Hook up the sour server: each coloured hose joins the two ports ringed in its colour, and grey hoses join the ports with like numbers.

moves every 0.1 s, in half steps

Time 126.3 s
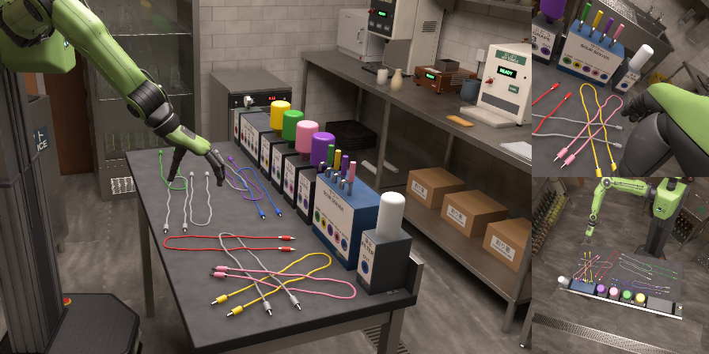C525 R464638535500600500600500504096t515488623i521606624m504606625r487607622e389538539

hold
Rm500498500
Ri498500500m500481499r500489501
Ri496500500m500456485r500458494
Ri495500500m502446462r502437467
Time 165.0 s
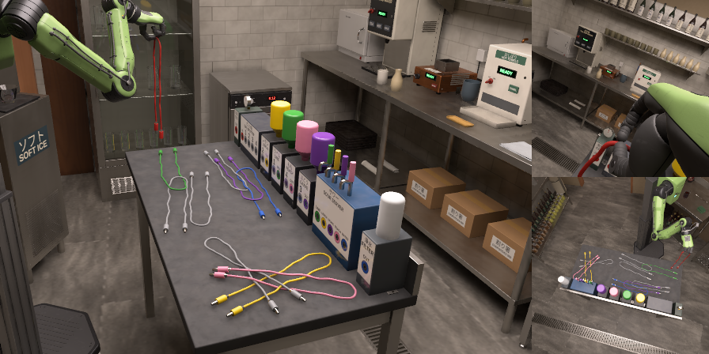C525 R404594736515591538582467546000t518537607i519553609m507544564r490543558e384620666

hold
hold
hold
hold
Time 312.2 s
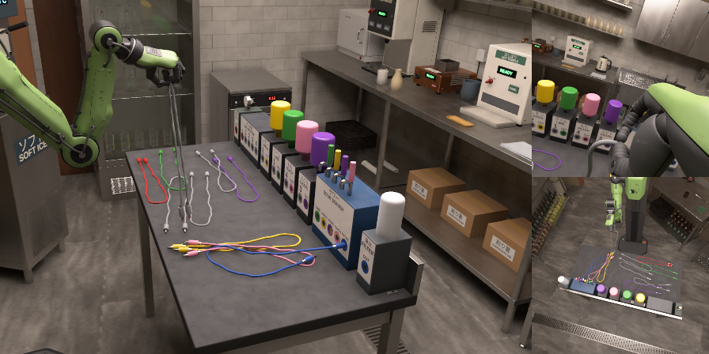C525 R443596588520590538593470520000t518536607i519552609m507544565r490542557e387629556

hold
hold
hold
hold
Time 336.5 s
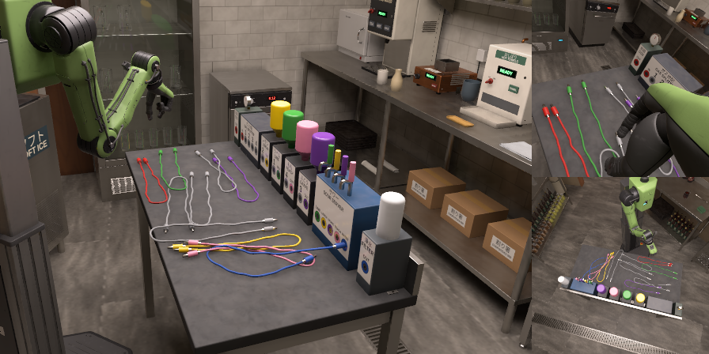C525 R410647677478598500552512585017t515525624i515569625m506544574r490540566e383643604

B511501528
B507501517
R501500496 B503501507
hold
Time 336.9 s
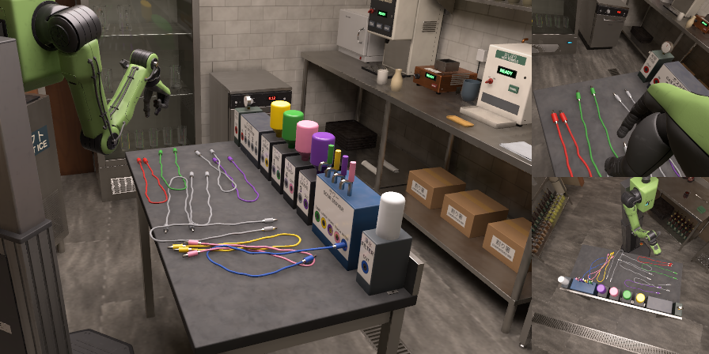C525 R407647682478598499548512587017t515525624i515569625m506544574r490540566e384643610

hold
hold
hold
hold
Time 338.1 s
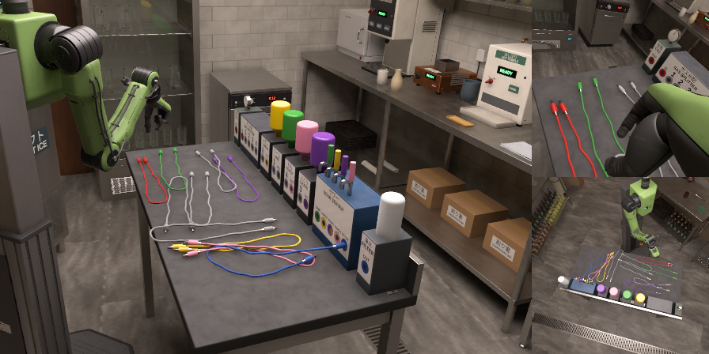C525 R407662681478598499548512587017t515525624i515569625m506544574r490540566e383656608

R500542500e500542500
R500542500e500542500
R500542500e500542500
R500540500e500542500
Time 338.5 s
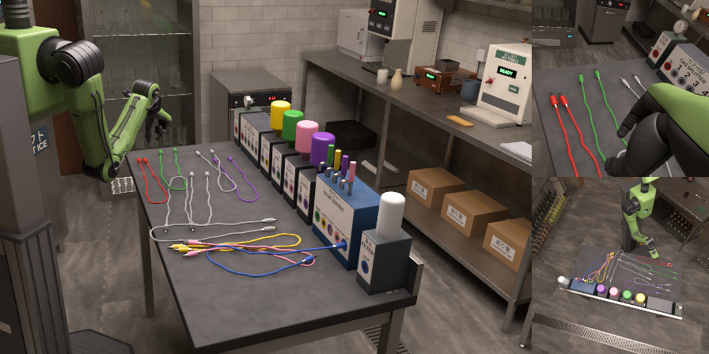C525 R407671681478598499548512587017t515525624i515569625m506544574r490540566e383665608

R500538500e502540501
R500540500e500540500
R500540500e500540500
R500532500e504540505
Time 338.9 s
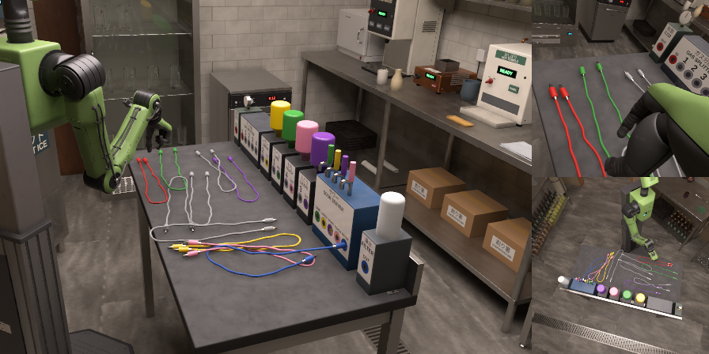C525 R407680681478598499548512587017t515525624i515569625m506544574r490540566e383674608

R500518500e504530508
hold
R500500500
hold
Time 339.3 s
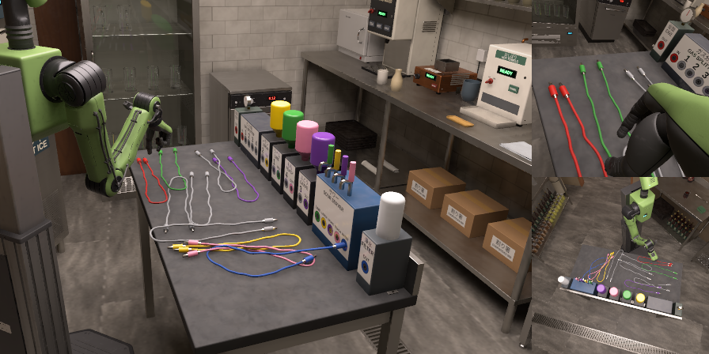C525 R407681681478598499548512587017t515525624i515569625m506544574r490540566e384678610

hold
hold
R514504490497510501500
R527506477497520501500
R535506468497528501500
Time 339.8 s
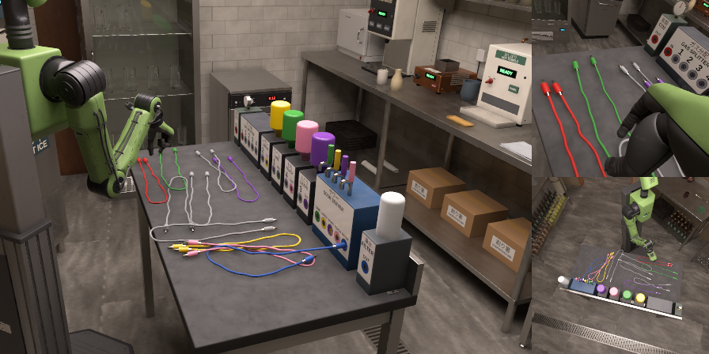C525 R410682679478597500554513583017t515525624i515569625m506544574r490540566e386679607

R541506463496532502500
R545506460496534502500
R546506459497536501500
R546504459500536500500
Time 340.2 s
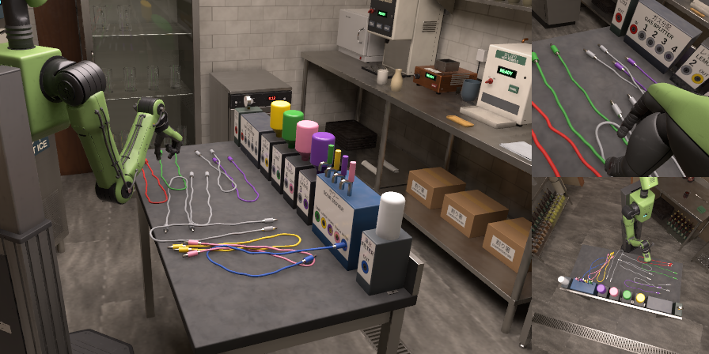C525 R419683671476597503573515566017t515525624i515569625m506544574r490540566e395680599

R545504458500536500500
R546502456501536498500
R548502457502536497500
R548502457502536497500
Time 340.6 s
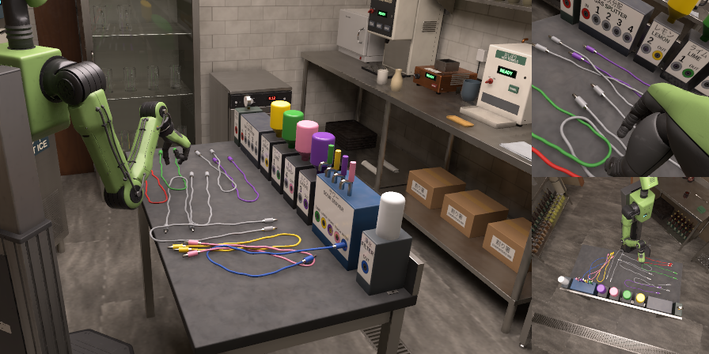C525 R429684662480597511589514544017t515525624i515569625m506544574r490540566e405679588

R548502457502536497500
R547504454501536496500
R548504453502536494500
R548502453504536493500
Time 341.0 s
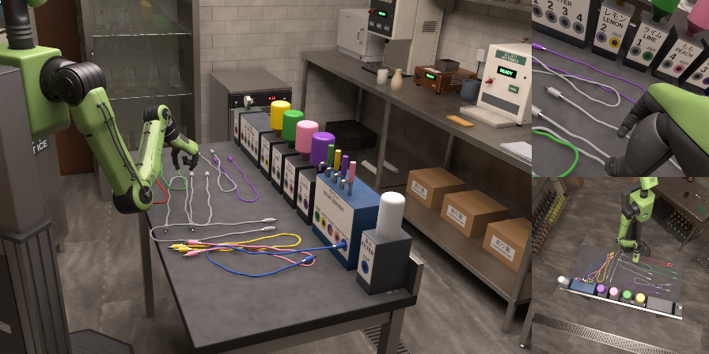C525 R440685652486598517598510518017t515525624i515569625m506544574r490540566e415675577

R547502454504536493500
R549502455503534492500
R550502454504534491500
R548500453504534491500
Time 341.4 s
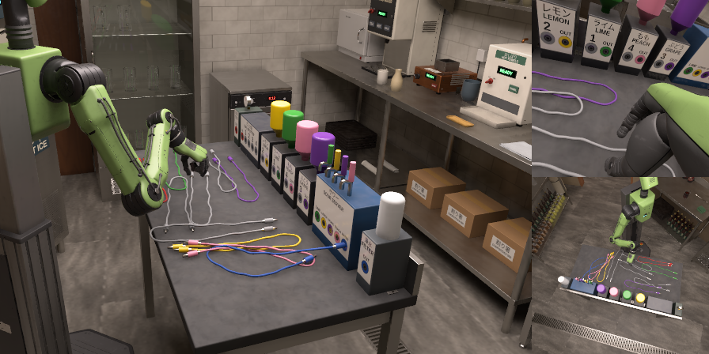C525 R449685644496597522600505495017t515525624i515569625m506544574r490540566e424668566

R548500453505536489500
R550500454507536490500
R549500455506534487500
R548500453506532487500
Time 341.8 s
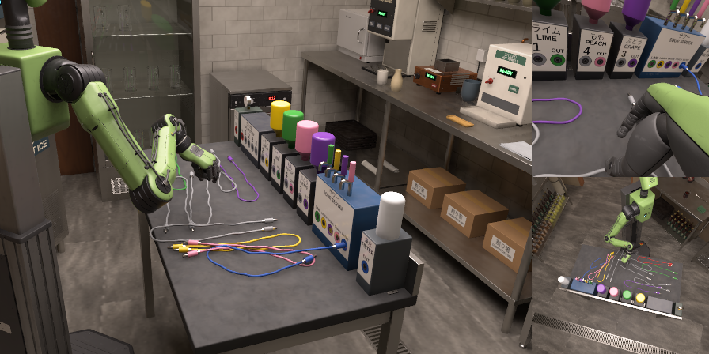C525 R462685632512596526594498466017t515525624i515569625m506544574r490540566e432660557

R548500453506532487500
R547498454507534486500
R549498455507534486500
R549500455508532484500
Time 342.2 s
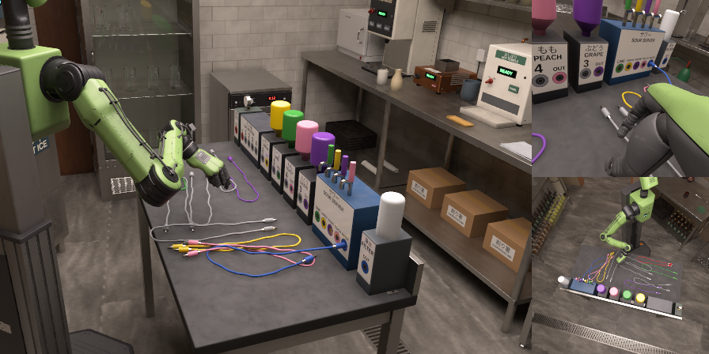C525 R473685622528592526582491444017t515525624i515569625m506544574r490540566e439651550

R547500454508532484500
R546498456508530484500
R548500457509530482500
R548500457509532482500
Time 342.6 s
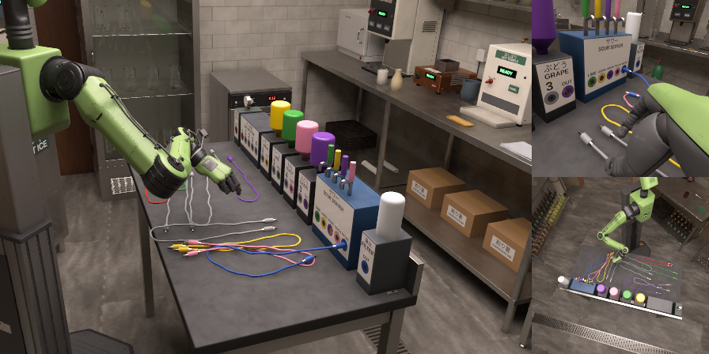C525 R484685612545586524565486426017t515525624i515569625m506544574r490540566e443643547

R545500458509532482500
R546506456509530482500
R543514457510530485500
R538534461510528492500
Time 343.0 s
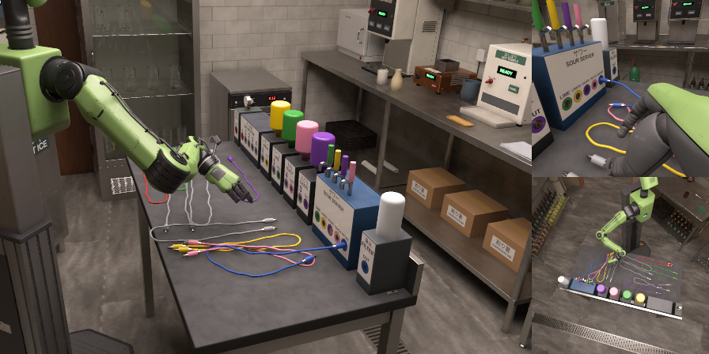C525 R494686602560578518544486411017t515525624i515569625m506544574r490540566e445640546

R528554468510522499500
R514558478508514506500
R504550491504508508500
R499528497
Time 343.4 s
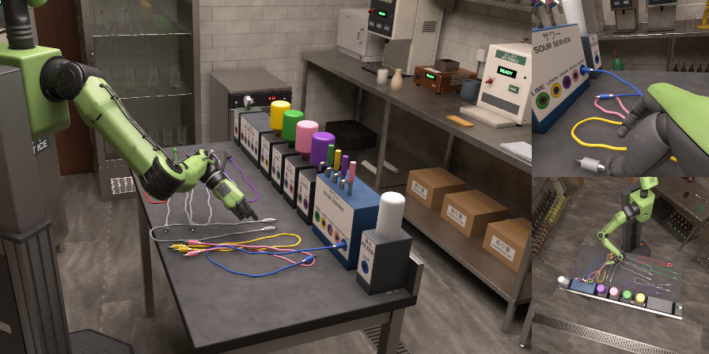C525 R498698597560578515533492406017t515525624i515569625m506544574r490540566e441645547

R497508501502500501500
hold
hold
R514506507502500501500
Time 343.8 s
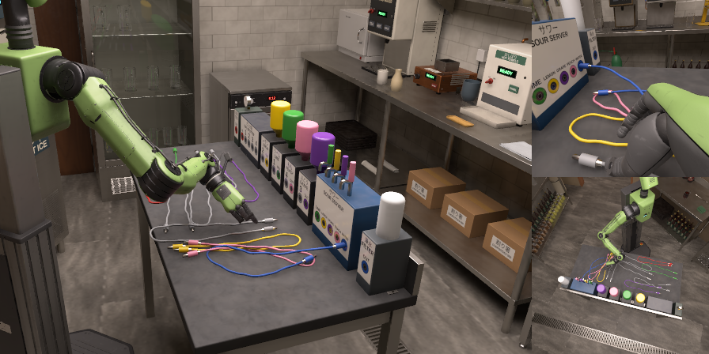C525 R498699597560579515533493406017t515525624i515569625m506544574r490540566e441646547

R528514512
R534520513503502502500
R534524513505502503500
R527526510505500503500
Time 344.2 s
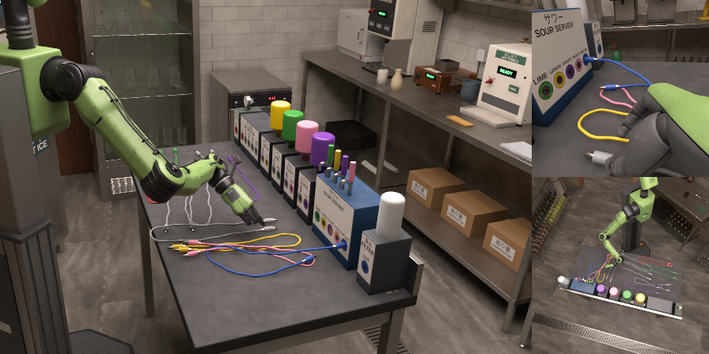C525 R505703600558579517532496405017t515525624i515569625m506544574r490540566e440649551

R522524507505500503500
R516522506503500502500
R511522505502500504500
R506520502502498504500
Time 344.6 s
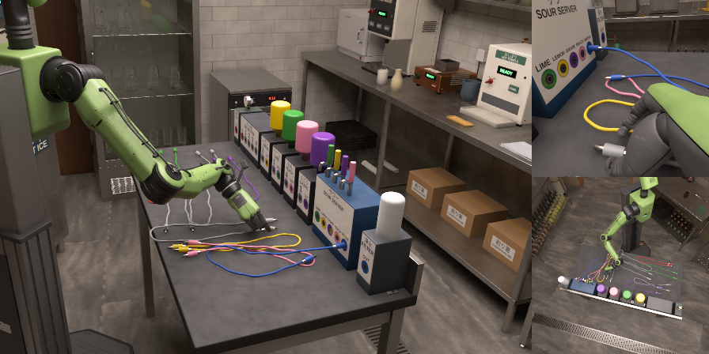C525 R509709601556580519532500405017t515525624i515569625m506544574r490540566e440652554

R504516501
R500508500502500501500
hold
Rt500499500
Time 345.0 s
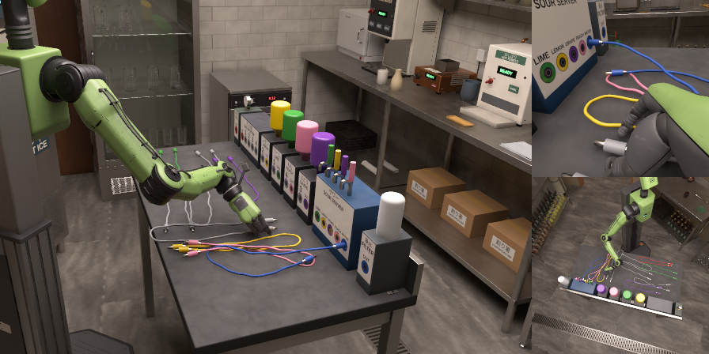C525 R509711601555581520533501406017t515525624i515569625m506544574r490540566e439653555

R500502500
Rt500504500i500497500
Ri500496500
Rt500504500
Rt499504500i500496500
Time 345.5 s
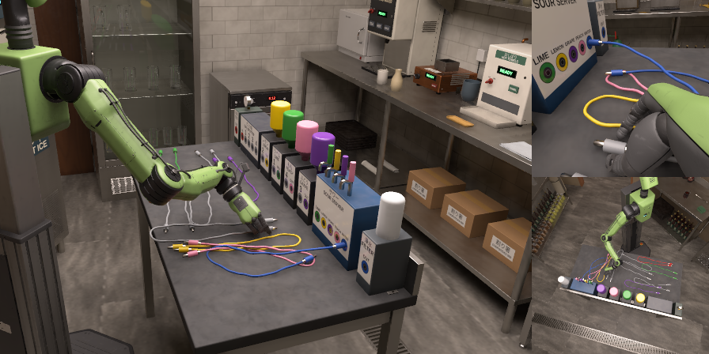C525 R509711601555581520533501406012t516529624i515567625m506543574r490540566e439653555

Rt499504500i500496500
Ri500496500
Rt499504500i500495500
Rt499504500i500495500
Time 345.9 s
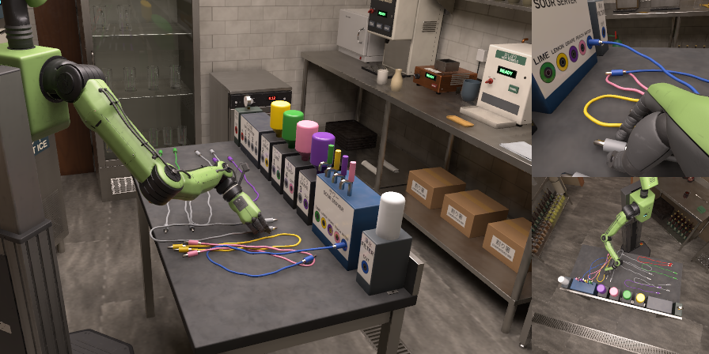C525 R509711601555581520533501406006t516532625i516562626m506543574r490540566e439653555

Rt499505500i500495500
Rt499501500i500498500
Rt500508497i501492497m500500499r500500499
Rt501515494i503485494m500500497r500500497
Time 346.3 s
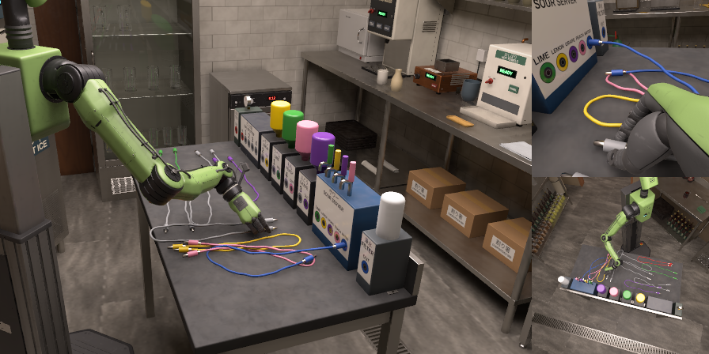C525 R509711601555581520533501406003t516534624i516560625m506544573r490540566e439653555

Rt501519493i503481493
Rm500500497r500500497
Rm500500497r500500497
Rm500500497r500500497
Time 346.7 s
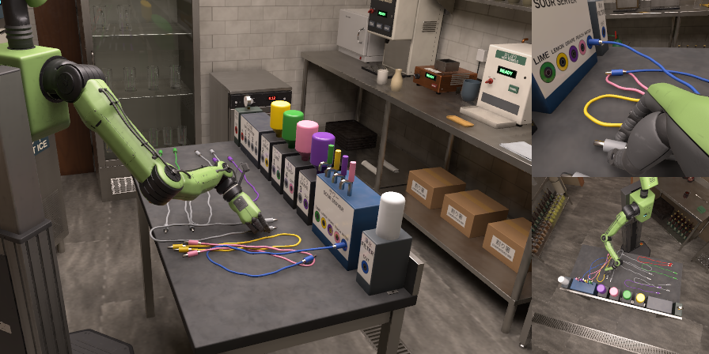C525 R509711601555581520533501406002t516534624i516559625m506544569r490540561e439653555

Ri503483493m500500497r500500497
R500498500
R500480500498500496500t501519493m500500497r500501497
R497456501496502492500t501516495i502486495m500500497
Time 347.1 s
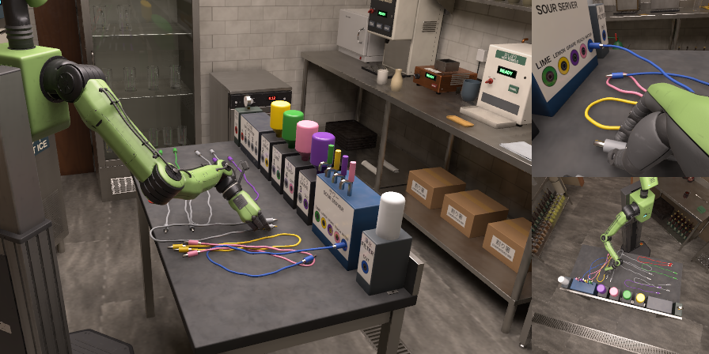C525 R509708601557580519533500406002t515534624i516559625m506544566r490541558e440652554

R494438501492502490500t501510497i502491497m500500497r500501498
R494428501491502489500t501508498i501493498m500501497r500501498
R493422503492504487500
R492422502492504487500t501509497i501492497r500501499
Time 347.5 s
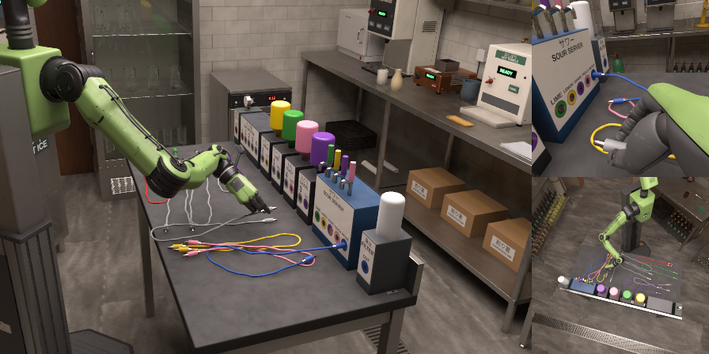C525 R508692602564576513530491405004t516534624i516560625m507545563r490542556e444646553

R492432502493502488500t501511496i502489496
R493444500495502489500t501513496i502488496
R496468499t501511497i502489497
Rt501508498i501492498
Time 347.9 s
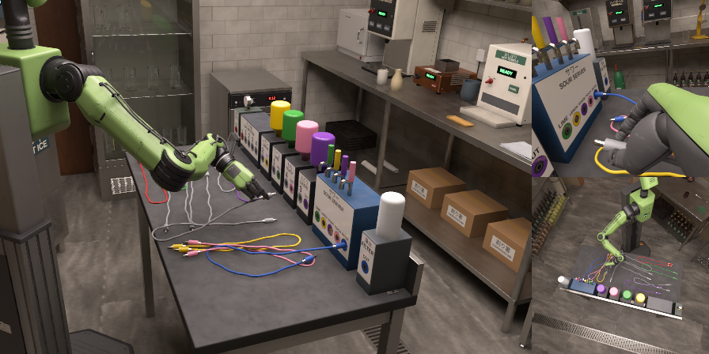C525 R507682602568572510529487405003t516534624i516560625m507545562r490543556e447641552

hold
hold
hold
R516498520501502506500
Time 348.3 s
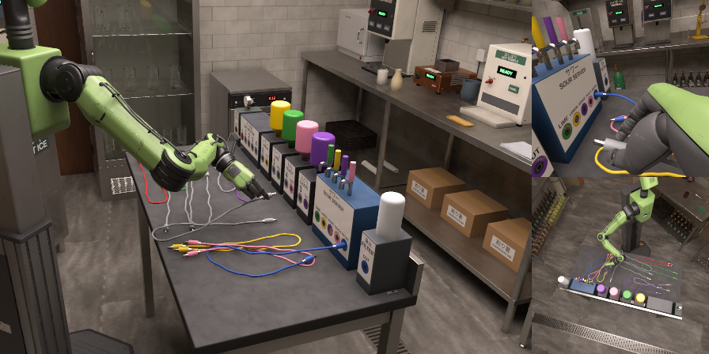C525 R507682602568572510529487405003t516534624i516560626m507545562r490543556e447641552

R536500540501502513500
R548508561504500519500
R553518571508496524500t501510497i502489497
R550532566509494523500t501513496i502487496
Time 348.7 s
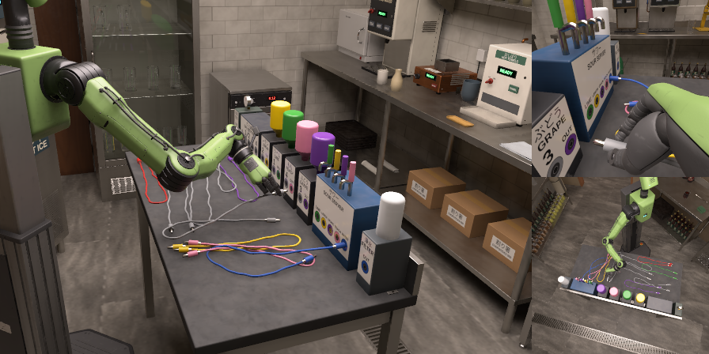C525 R518685615555582514531495405003t516534624i516560626m507545562r490543556e448649566

R543542555509492518500t501515495i502486494
R532546535509494511500t501517494i502484493
R521542519508496506500t502519493i503482493
R512526508503496502500i503482493
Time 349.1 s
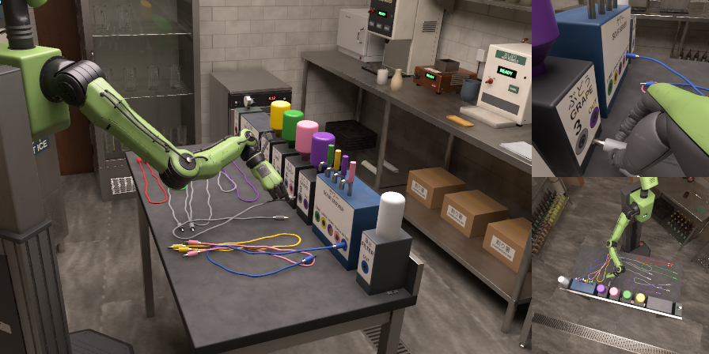C525 R524694622548585521534504406002t516535624i516560625m507545562r490543556e447652578

Rt502516494i503485494
Rt501514495i502486495
Rt501508498i501492498r500501500
hold
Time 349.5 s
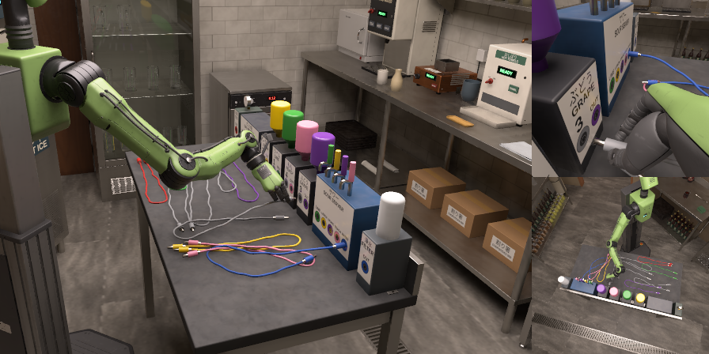C525 R524695622548585521535504406003t516535624i515560625m507545562r490543555e447653578

Rt501508498
hold
R503500502502500501500
R510500507
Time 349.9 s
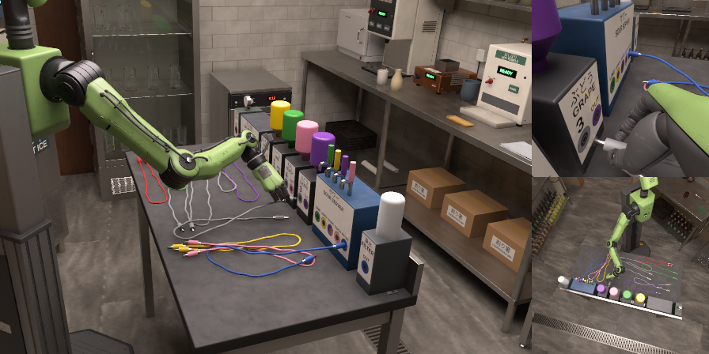C525 R525695623547585522535504406003t516534624i515560626m507545562r490544555e447652578

R513500509503500502500
R514500507
R513500506503500499500
R511498505503500499500
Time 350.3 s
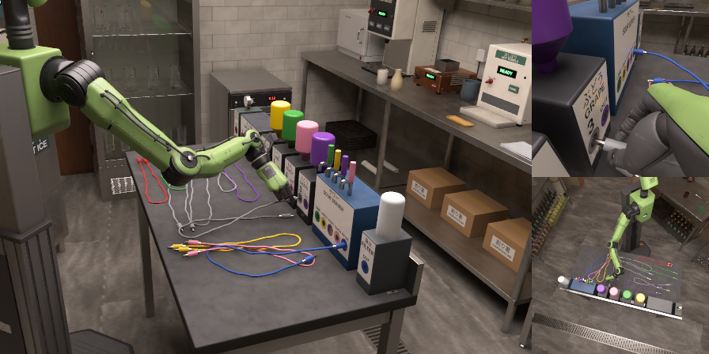C525 R528695624547585523535506406003t516534624i515560626m507545562r490544555e447652581

R509498504
hold
Rt501509497i502490496
Rt501511497i502488496
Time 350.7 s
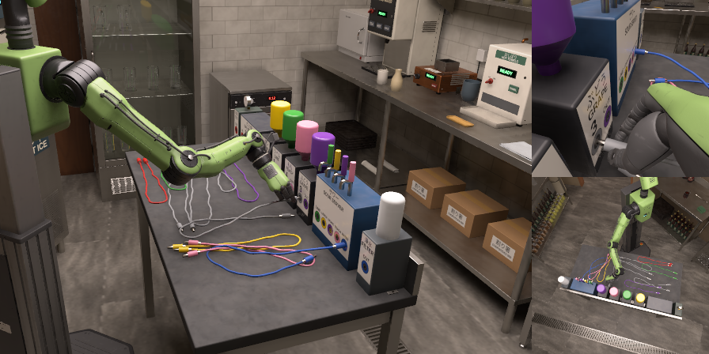C525 R528695624547585524535507407003t516535624i516560625m507545562r490544555e448652582

Rt501513496i502486495
R503500502t502519493i503480492
R505500503502500501500t503525490i505475489
R507498504t504526489i505473488
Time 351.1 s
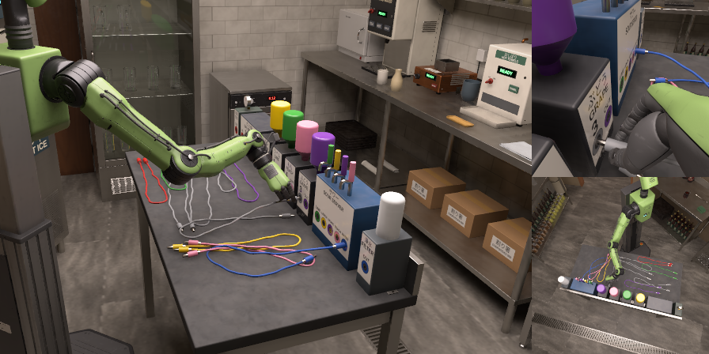C525 R529695625546585524535507406002t515536624i516560625m507545562r490544555e448652582

R508498506
R510500507
R510500507503500499500
R512500508
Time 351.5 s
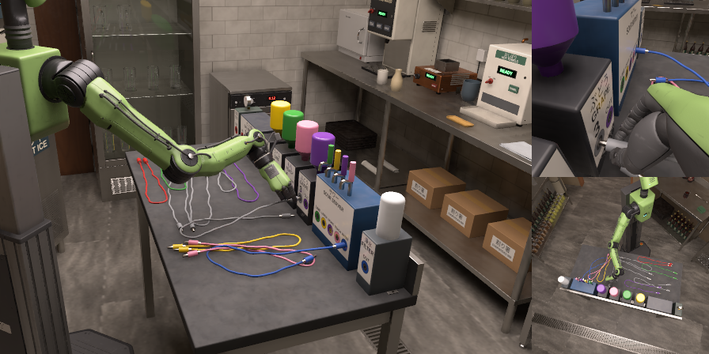C525 R530695625546585524534508406001t513537623i516561625m507545562r490544555e448651584

R513500509503498499500
R512500508
hold
R507500507t507524490i505472487
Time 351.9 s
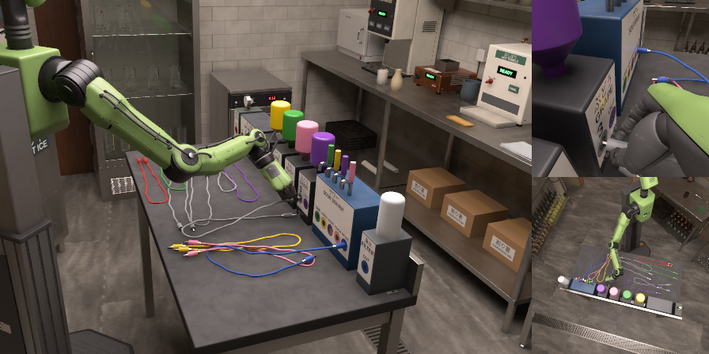C525 R530695625546585525534509406001t513537623i516561625m507545562r490544555e448651584

hold
hold
hold
hold
R504500505t505518493i504479492
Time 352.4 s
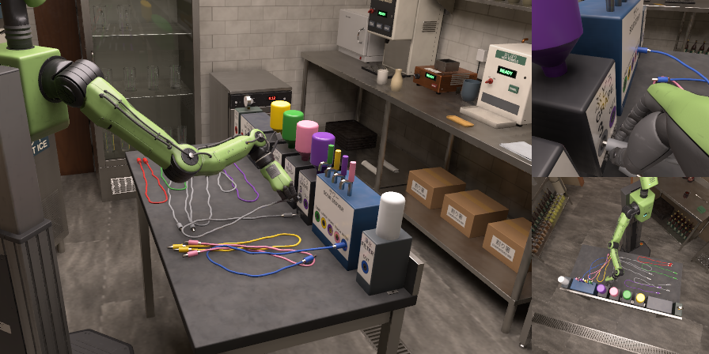C525 R530695625546585525534509406001t514537624i515561625m507545562r490544555e448651584

R501500503t502506498i501493498
R499500502t500499500i500501500
R497500501498498499500t499498500i499502500
R489500495493486496500t499497500i499502500
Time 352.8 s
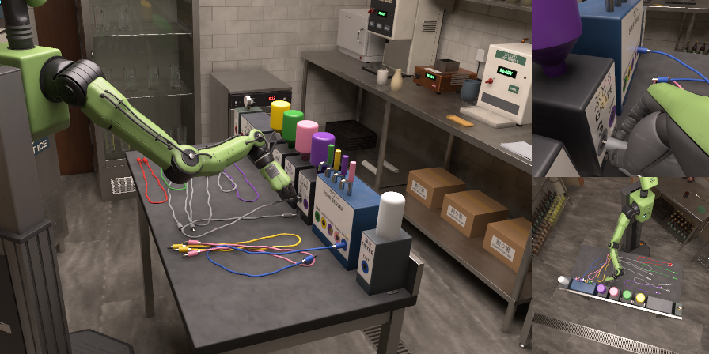C525 R530695625546585525535508407004t514535624i515563626m507545562r490544555e448651583

R481502490487474494500t500496500i500503500
R477502487487470494500t500494500i500503499m500499505r500498504
R481504490490472493500i500501500m500499504r500497506
R489502495493484496500t501497501m500499507r500497507
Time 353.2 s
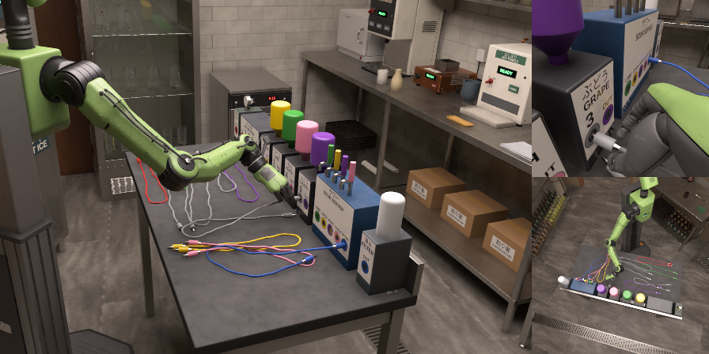C525 R526695623546585527553498415011t514529624i515567625m507544566r490541559e447652572

Ri500499500r500499506
Rr500500504
R499502502500500500500m500500502
Rt500505500i500496500m500500504r500500501
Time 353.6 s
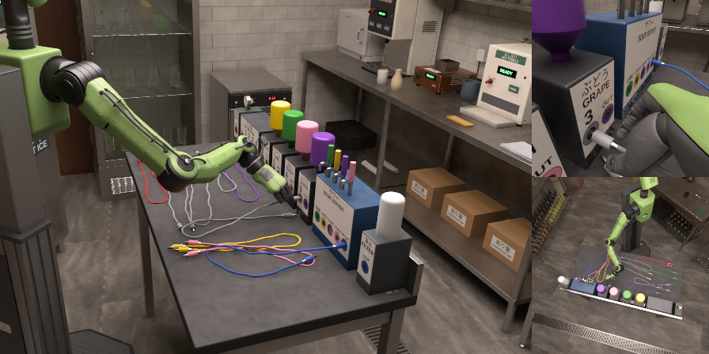C525 R525696623545585527555497417011t515528625i515566625m507543571r490540565e446651571

R500500500t500506500i500495500r500500501
Rt500506500i500495500
Rt500506500i500495500
Rt500505500i501495500
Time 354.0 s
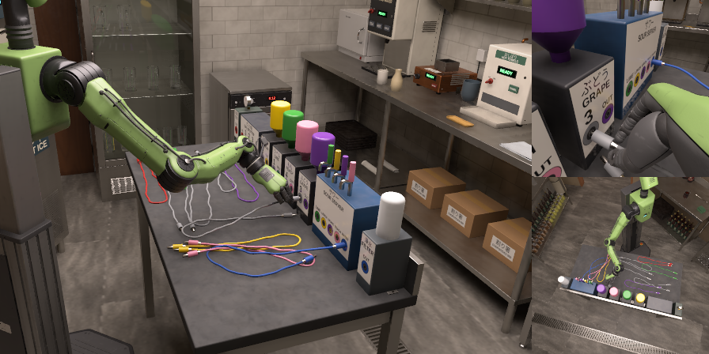C525 R525696623545585527555497417002t515535625i515560626m507543574r490540566e446652571

Rt500506500i501494500
Rt501506498i501494498
Rt501516495i502484495m500500498r500500498
Rt502524490i504477490m500500497r500500497
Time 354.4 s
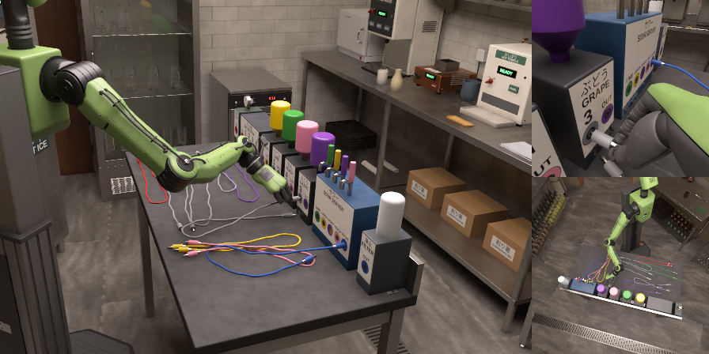C525 R525696623545585527555497417000t515538625i516558626m507543574r490540566e446652571

Rt502522491i504478491m500500497r500500497
Rt502524490i504477490m500500497r500500497
Rt502526489i504474488m500500497r500500497
R503500502t503529487i505471486m500500497r500500497
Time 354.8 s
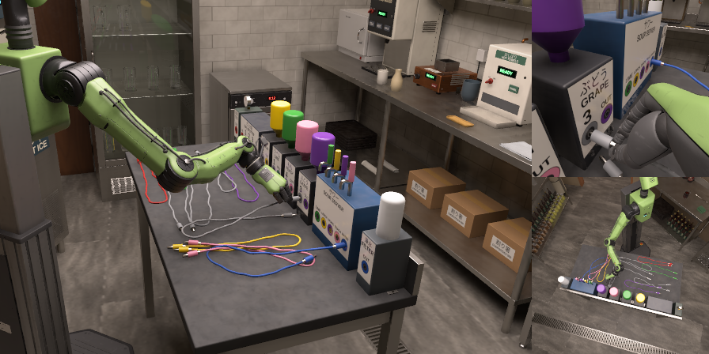C525 R525696623545585526555497416000t516539625i517557626m507543569r490541561e446652571

R505498503t503532485i505469484m500500497r500500497
R507498504t504532484m500500497r500501497
R510496507m500500497r500501497
R514496512503498499500m500500497
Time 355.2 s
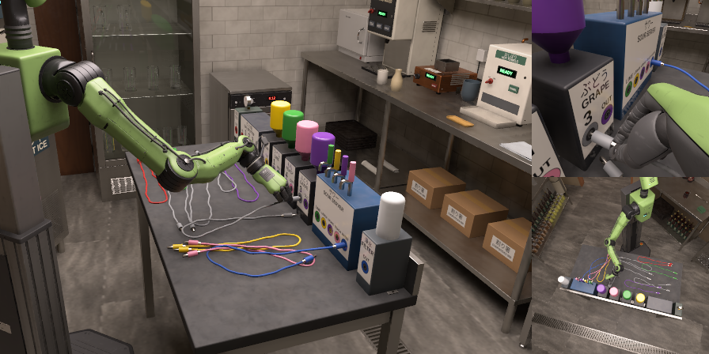C525 R526695623545585526555497416000t515539625i516557626m507544566r490541557e447652572

R521496516r500501499
R527496518504498501500
R527494518503498499500i506468483m500501499r500501499
R528492516
